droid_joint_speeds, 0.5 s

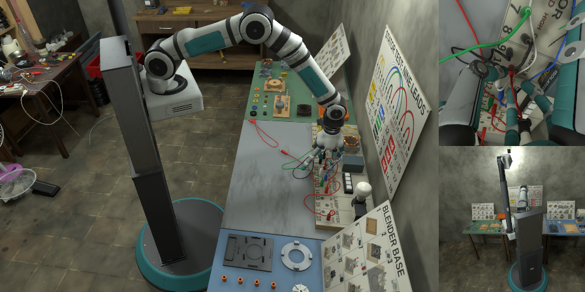R joints 28 63 79 1 37 31, 608 -282 88, 2 1 -100, 51 -86 0, 30, tips 0 -22 146, 108 -35 134, 14 19 147, -13 18 146, -113 -37 129. Torso joints 840. Base. Camera -13 -1097 1017, 17 74 -66, 96 -28 -7

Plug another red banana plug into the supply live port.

[0.10, -0.40, 0.49, 0.84, -0.40, -0.84, 0.82, 0.000, 0.000, 0.002, 0.000, 0.000, 0.000, 0.000, 0.000, 0.000, 0.000, 0.000, 0.000, 0.000, 0.000, 0.000, 0.000, 0.000, 0.000, 0.000]
